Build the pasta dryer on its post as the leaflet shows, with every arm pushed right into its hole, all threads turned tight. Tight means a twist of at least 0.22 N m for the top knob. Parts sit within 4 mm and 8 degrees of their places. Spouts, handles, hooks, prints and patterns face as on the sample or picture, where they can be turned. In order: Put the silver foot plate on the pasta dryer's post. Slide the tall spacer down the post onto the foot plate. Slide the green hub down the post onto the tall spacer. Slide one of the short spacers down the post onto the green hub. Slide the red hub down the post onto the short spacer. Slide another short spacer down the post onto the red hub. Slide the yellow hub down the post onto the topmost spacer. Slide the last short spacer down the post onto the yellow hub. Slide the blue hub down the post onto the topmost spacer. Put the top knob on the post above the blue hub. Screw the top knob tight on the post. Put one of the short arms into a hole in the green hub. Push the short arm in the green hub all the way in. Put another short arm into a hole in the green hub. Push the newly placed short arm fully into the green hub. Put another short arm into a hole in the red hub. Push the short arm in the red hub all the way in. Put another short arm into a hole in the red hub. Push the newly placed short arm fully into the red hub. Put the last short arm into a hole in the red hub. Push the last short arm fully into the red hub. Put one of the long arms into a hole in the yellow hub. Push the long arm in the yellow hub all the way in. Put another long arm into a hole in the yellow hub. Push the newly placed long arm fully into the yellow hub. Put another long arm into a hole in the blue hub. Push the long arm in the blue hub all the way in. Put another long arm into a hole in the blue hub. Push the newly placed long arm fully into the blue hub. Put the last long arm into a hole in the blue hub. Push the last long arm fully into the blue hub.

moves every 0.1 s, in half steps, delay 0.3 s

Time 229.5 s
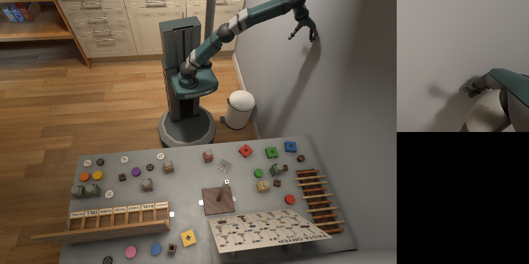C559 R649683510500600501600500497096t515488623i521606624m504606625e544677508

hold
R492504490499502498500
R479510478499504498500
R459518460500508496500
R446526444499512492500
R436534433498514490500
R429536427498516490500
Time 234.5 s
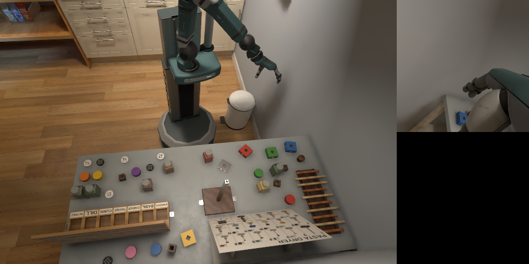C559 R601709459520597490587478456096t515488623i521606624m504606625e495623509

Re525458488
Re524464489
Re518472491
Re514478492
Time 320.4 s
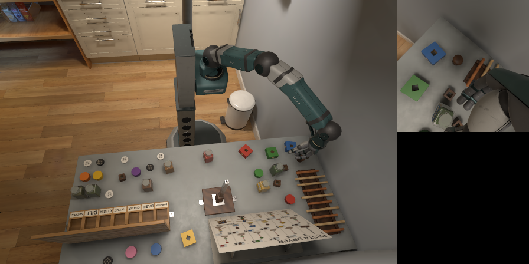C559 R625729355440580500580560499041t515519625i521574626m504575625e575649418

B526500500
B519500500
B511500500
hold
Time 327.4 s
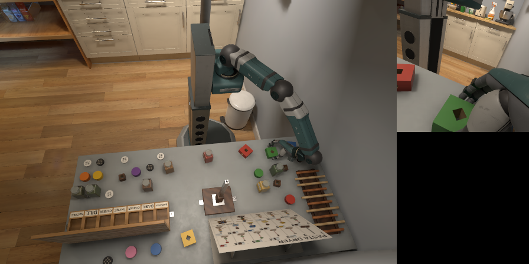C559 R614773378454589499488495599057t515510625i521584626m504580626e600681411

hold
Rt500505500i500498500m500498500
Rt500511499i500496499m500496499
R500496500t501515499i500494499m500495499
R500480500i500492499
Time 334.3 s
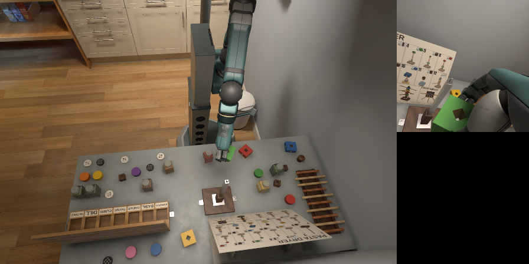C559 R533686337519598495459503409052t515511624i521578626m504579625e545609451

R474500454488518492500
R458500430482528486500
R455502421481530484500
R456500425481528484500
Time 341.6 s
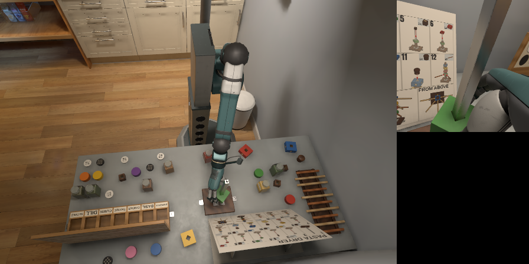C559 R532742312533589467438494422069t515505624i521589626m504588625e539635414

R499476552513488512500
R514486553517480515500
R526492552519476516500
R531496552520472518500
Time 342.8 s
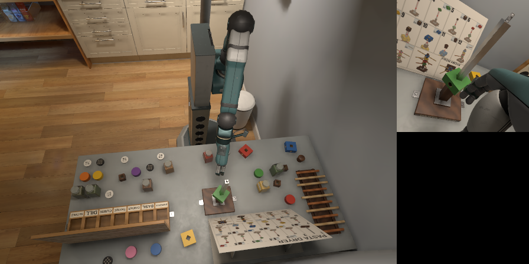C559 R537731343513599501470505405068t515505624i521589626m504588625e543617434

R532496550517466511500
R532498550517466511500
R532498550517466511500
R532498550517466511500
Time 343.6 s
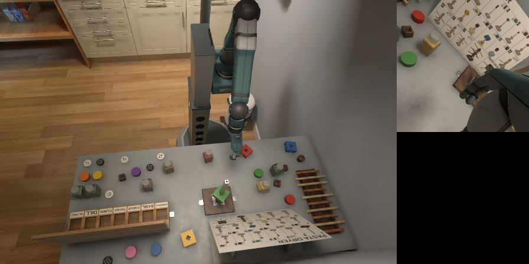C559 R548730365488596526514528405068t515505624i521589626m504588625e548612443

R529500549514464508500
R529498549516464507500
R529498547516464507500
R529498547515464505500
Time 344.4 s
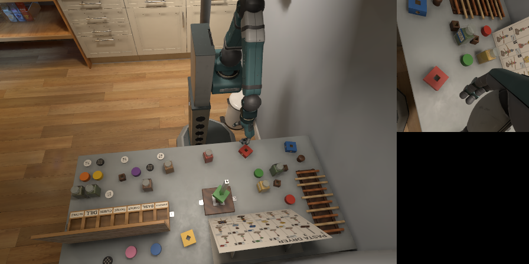C559 R559729385462587532553549431068t515505624i521589626m504588625e553609450

R521500537510472505500
R518500530510476503500
R515498527507478502500
R514498525507478502500
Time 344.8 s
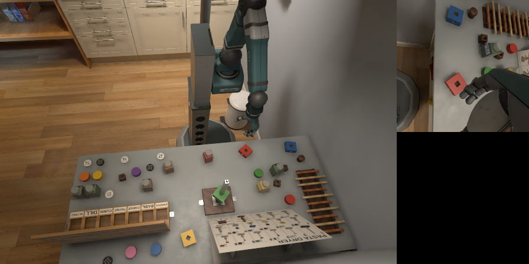C559 R564729394452583528566556450068t515505624i521589626m504588625e554608453

R510500520505484502500
R506500510
hold
hold
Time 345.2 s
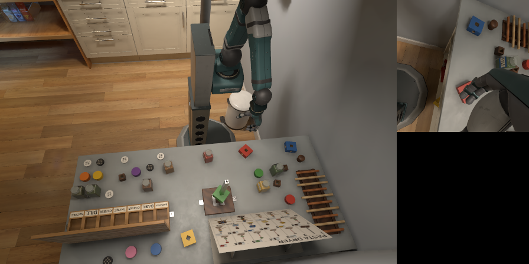C559 R567728400446581524573559465068t515505624i521589626m504588625e556608455

hold
B504500500
B514500501
B525500501
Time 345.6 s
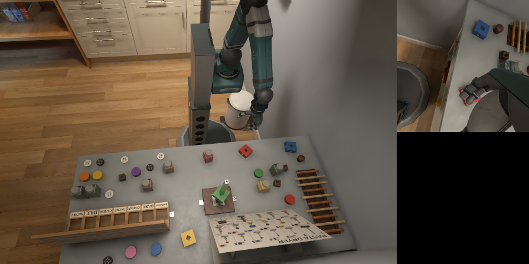C559 R567728401445580524573560468068t515505624i521589626m504588625e556608456

B526500501
B516500500
B504500497
B499500492
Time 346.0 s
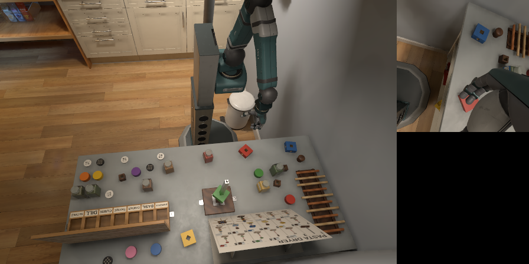C559 R574728402445580524573560468068t515505624i521589626m504588625e561608456

B499500484
B500500476
R500500500 B500500468
B500500462
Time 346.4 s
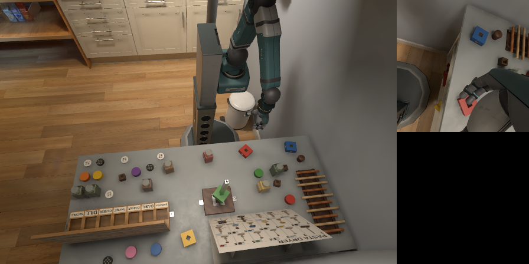C559 R575728401445580524573560467068t515505624i521589626m504588625e565608456

B500500456
B500500450
B500500443
B500500438
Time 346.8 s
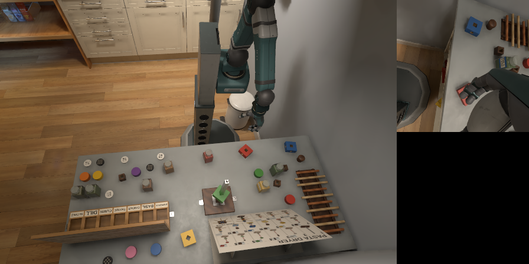C559 R568728399448580529570560461068t515505624i521589626m504588625e563608455

R499500498 B500500433
B500500429
B500500424
R498500501 B500500420
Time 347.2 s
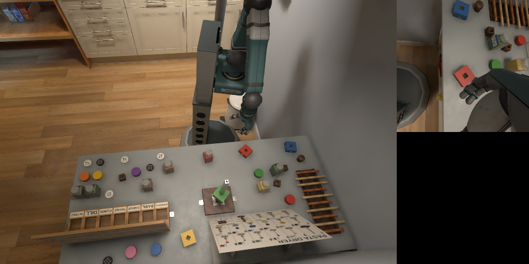C559 R554728396453580538562560450068t515505624i521589626m504588625e559608452

B500500417
B500500415
B500500413
B500500412
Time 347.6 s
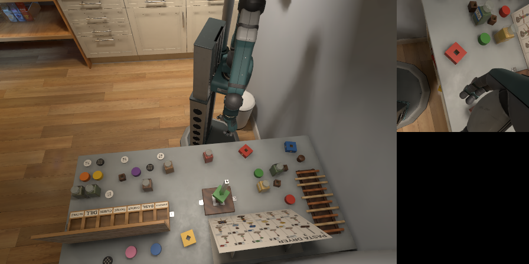C559 R536728395462580547550560437068t515505624i521589626m504588625e553608449

B500500410
B500500409
B500500410
B500500412
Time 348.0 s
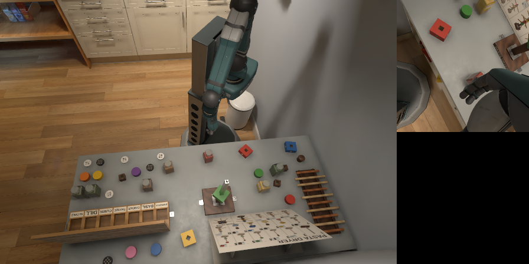C559 R516728399475580555533560427068t515505624i521589626m504588625e545608447

B500500414
B500500415
B500500418
B500500421
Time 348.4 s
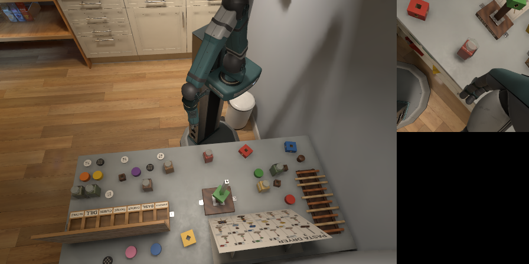C559 R497728409490580559513560421068t515505624i521589626m504588625e538608448

B500500425
B500500429
B500500434
B500500439
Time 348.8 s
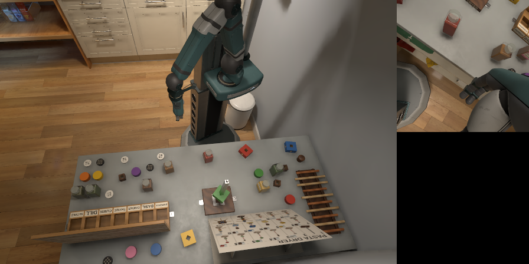C559 R482728421504580560495560420068t515505624i521589626m504588625e531608450

B500500446
R502500499 B500500452
B500500458
B500500464
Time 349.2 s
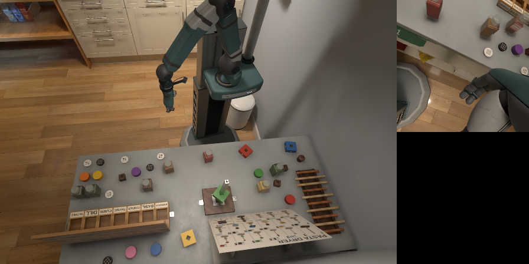C559 R473728434515580558480560423068t515505624i521589626m504588625e526608453

B500500471
B500500478
R499500498 B500500486
B500500493
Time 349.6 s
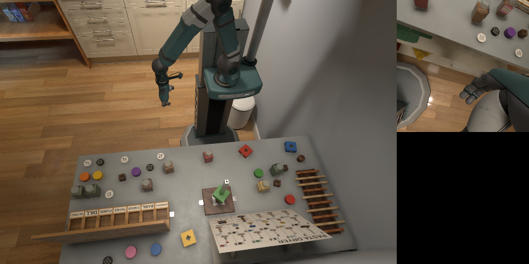C559 R468728442521580556471560425068t515505624i521589626m504588625e523608455

B506500498
B519500500
B531500501
B534500501
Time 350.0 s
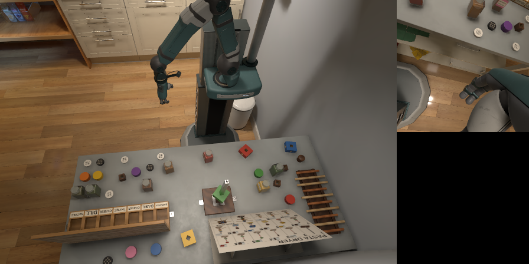C559 R467728444523580555468560427068t515505624i521589626m504588625e522608456

B524500501
B510500503
B500500510
B498500522
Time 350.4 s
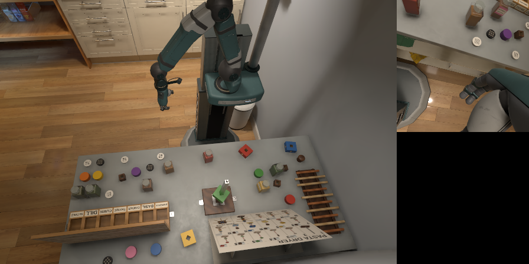C559 R469729432523580556468560427068t515505624i521589626m504588625e523608446

R501500497 B499500535
B500500546
R502500499500498500500 B500500556
B500500565
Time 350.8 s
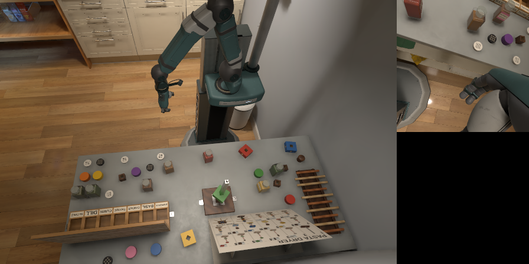C559 R470728429521580556471560425068t515505624i521589626m504588625e524608443

B500500572
B500500577
B500500581
B500500583
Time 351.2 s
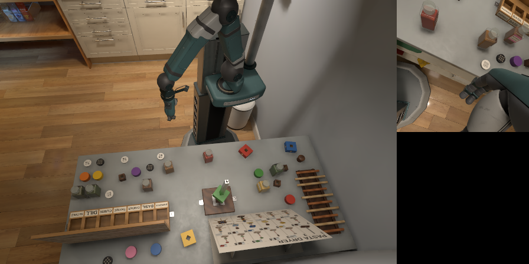C559 R477728417511580559485560421068t515505624i521589626m504588625e527608440

B500500583
B500500581
B500500577
B500500571
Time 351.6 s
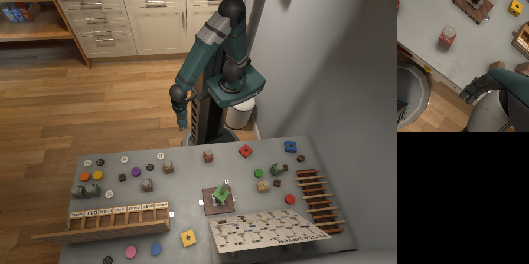C559 R490728403497580560503560420068t515505624i521589626m504588625e534608437

B500500564
B500500556
B500500547
B500500535
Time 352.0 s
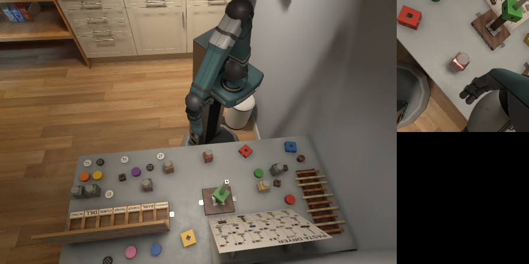C559 R505728393484580558520560423068t515505624i521589626m504588625e540608435

B500500523
B500500511
R498500501500502500500
hold
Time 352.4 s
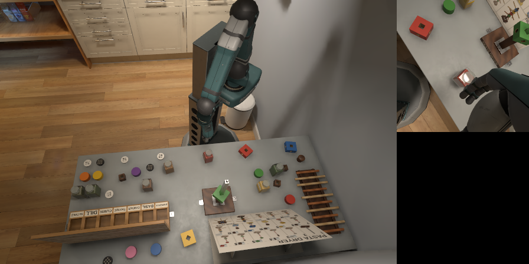C559 R514728388477580556530560426068t515505624i521589626m504588625e544608435

hold
hold
R513504499502490499500t500510500i500493500m500490500
R528508500504482499500t500511500i500490500m500489500
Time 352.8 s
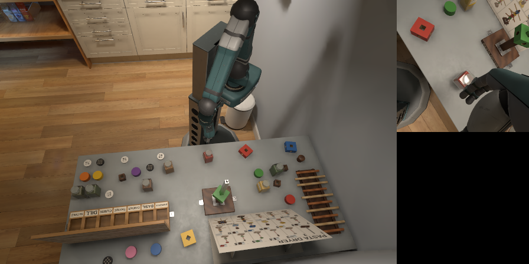C559 R515728388477580556530560426068t515505624i521589626m504588625e545608435

R536510499504478499500i500490500m500495500
R536512499504476499500t500503500i500496500m500497500
R543514501506470498500m500498500
R549516500507464497500t500505499i500497499m500496499
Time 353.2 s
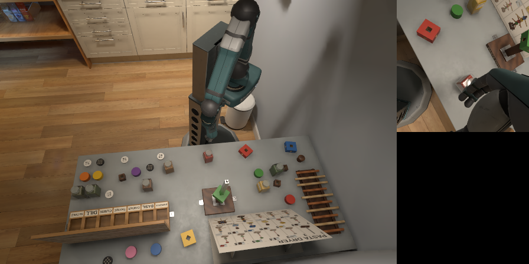C559 R518730388473579555536561429052t515513624i521581626m504579626e545608434

R554516501507462497500t500501500m500499500
R554516501507462497500t501506499i500495499m500498499
R552516501506462498500t500499500i501501500m500501500
R550516502506462498500
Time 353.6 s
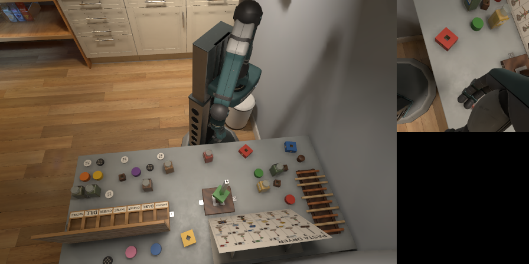C559 R526732388465578551550562440047t515516624i521578626m504577625e548608432

R548516503507462497500
R548516501507462497500
R546516502507462497500
R546516502506462498500
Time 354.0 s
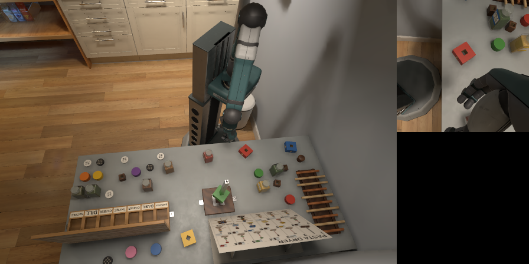C559 R538736388452577542567563461044t515517624i521577625m504577625e551609429

R546516502506462498500
R546516502507464497500
R546516502507464497500
R545514500507462497500
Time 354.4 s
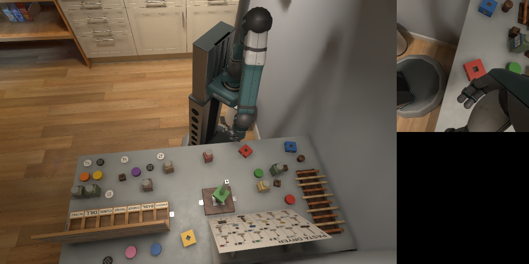C559 R548739387443576531576563484045t515517624i522577625m504577625e555610425

R546516502507462497500
R546516502507462497500
R546516502507462497500
R545516500507462497500
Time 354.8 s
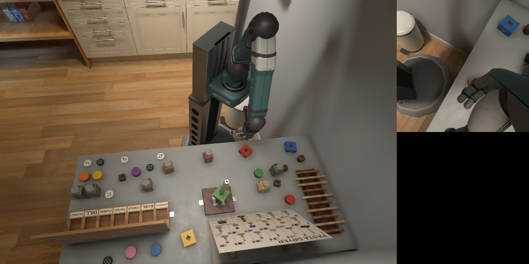C559 R558742387438576519578562508045t515517624i522577625m504577625e560612421

R545516500507464497500
R546516502507464497500
R548516501507462497500
R549516500509462496500
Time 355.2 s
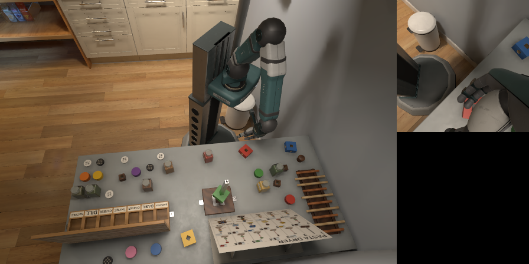C559 R568745387435576506573560532045t515517624i522577625m504577625e567614417

R549516500510462498500
R549518500510464498500
R551518498510464498500
R551518500510462498500
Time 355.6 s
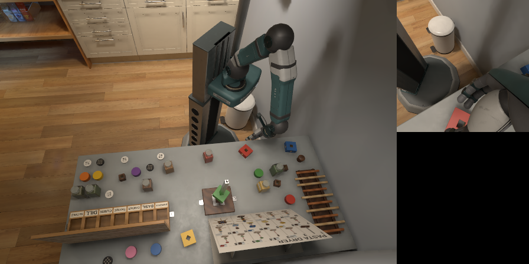C559 R579749387437577494563556554045t515517624i522577625m504577625e575618414

R553518499510462498500
R555518498510462498500
R557518497512464498500
R559520497512464498500
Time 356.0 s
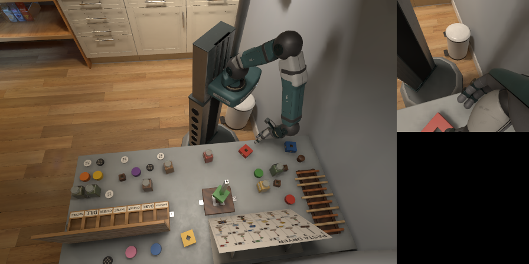C559 R589752387440578484548551571045t515517624i522577625m504577625e584622412

R559520492515464499500
R561518487515464499500
R563518480517466500500
R566518472520468501500
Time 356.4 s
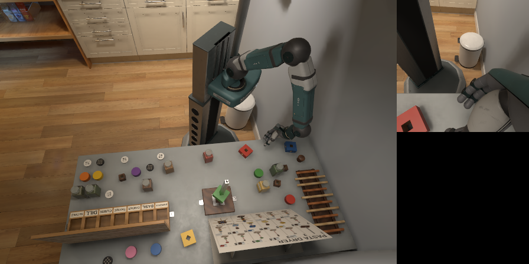C559 R603757387447581475525543587045t515517624i522577625m504577625e594628410

R566516460522470502500
R565514447525472503500
R564510432529476504500
R562508422532480505500
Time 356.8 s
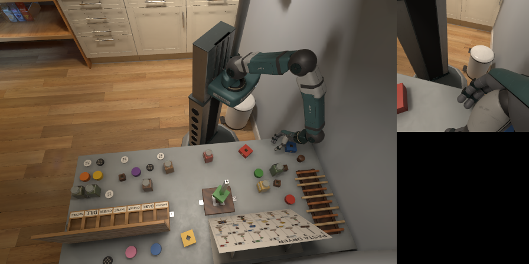C559 R617760382453584474503531595045t515517624i522577625m504577625e604638408

R556508418530484506500
R550506425527486504500
R540504442522490502500
R528502461515492501500
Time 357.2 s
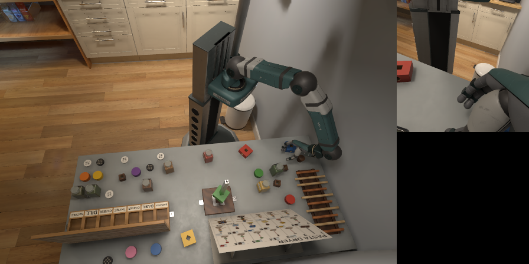C559 R629762368453587485486510599045t515517624i522577625m504577625e611657400

R516502481507496502500
hold
R502500499500500500500
hold
